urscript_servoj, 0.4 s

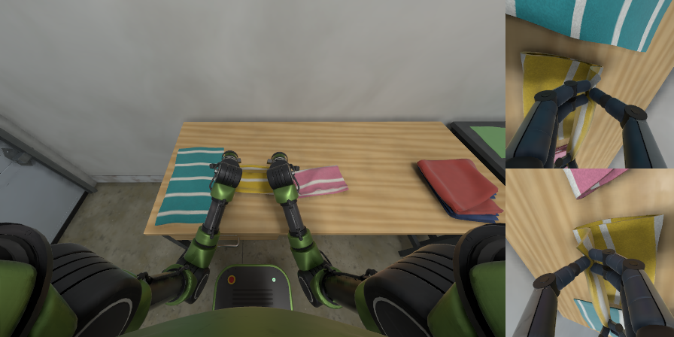R joints -22 1 123 -29 -66 -149, 562 -103 891, 42 0 -91, -89 18 -41, 0, tips 0 -8 143, 12 7 144, -12 7 144. L joints -23 2 121 -28 -65 -151, 568 90 892, 42 0 -91, 90 13 41, 0, tips 0 8 143, 12 -7 144, -12 -8 144. Torso joints 538. Base. Head 0 54. Camera 106 0 1534, 58 0 -81, 0 -100 0
servoj([-0.3827, 0.0179, 2.1463, -0.5040, -1.1489, -2.5931]) # right
rq_move(255) # right
set_thumb([0.000, -0.008, 0.143]) # right
set_index([0.012, 0.007, 0.144]) # right
set_middle([-0.012, 0.007, 0.144]) # right
servoj([-0.4035, 0.0411, 2.1198, -0.4959, -1.1385, -2.6270]) # left
rq_move(255) # left
set_thumb([0.000, 0.008, 0.143]) # left
set_index([0.012, -0.007, 0.144]) # left
set_middle([-0.012, -0.008, 0.144]) # left
set_torso([0.538])
set_base([0.000, 0.000, 0.0000])
set_head([0.0011, 0.9496])

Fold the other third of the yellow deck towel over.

servoj([-0.4489, -0.1522, 2.1812, -0.6315, -1.0164, -2.4360]) # right
set_thumb([0.000, 0.010, 0.133]) # right
set_index([0.012, -0.006, 0.139]) # right
set_middle([-0.012, -0.006, 0.139]) # right
servoj([-0.4648, -0.1305, 2.1595, -0.6229, -1.0028, -2.4777]) # left
set_thumb([0.000, -0.008, 0.134]) # left
set_index([0.012, 0.004, 0.139]) # left
set_middle([-0.012, 0.006, 0.139]) # left
set_head([-0.0016, 0.9500])
